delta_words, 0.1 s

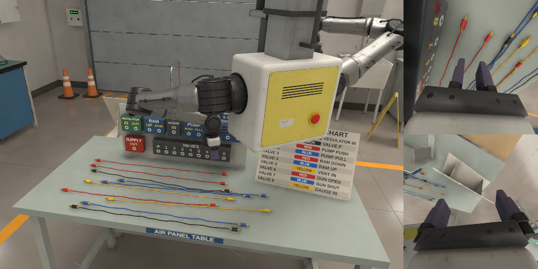R 500 302 1432, 0 100 0, 91 0 42, 94. L 74 695 1254, 11 99 1, 14 0 -99, 26. Base. Camera 828, 1 43 90, 100 -3 0

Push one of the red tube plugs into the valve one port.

R right 0 L right 17 down 29 away 4 cw 9 tipleft 1 B500500500
